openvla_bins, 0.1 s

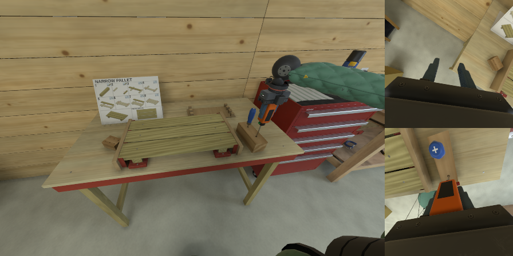R 351 -62 612, 0 78 63, 98 -12 15, 42. L -721 33 350, -26 35 90, 88 -30 37, 46. Base. Head -9 39. Camera 551, 0 -77 -63

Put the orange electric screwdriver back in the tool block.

128 135 134 128 128 128 74 128 128 128 128 128 128 106 128 128 128 128 128
